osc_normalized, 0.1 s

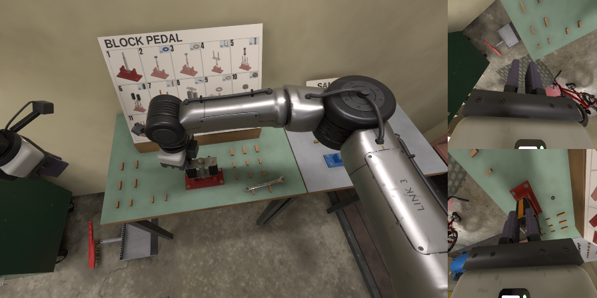R 475 65 137, 0 0 -100, 95 -33 0, 15. L 470 346 201, 13 -11 -99, -65 -76 0, 15. Base. Head -8 60. Camera 226 -9 610, 49 -7 -87, -14 -99 0

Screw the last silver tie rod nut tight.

[-0.017, 0.003, -0.002, -0.006, 0.009, 0.357, 0.67, 0.000, 0.000, 0.000, 0.000, 0.000, 0.000, 0.68, 0.000, 0.000, 0.000, 0.000, 0.000]
